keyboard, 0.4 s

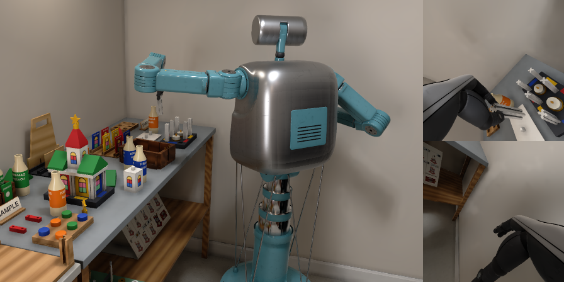R 495 664 2029, 4 100 -8, -49 9 87, 96, tips 15 -12 123, 21 106 124, 4 106 125. L -229 425 1954, -17 98 13, -14 11 -98, 5, tips 15 -32 124, 16 -59 126, 7 -45 63. Base. Camera 664, 1 31 95, 100 -4 0

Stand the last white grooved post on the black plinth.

L> d67 f47 s31 i3 e4 l3 x5
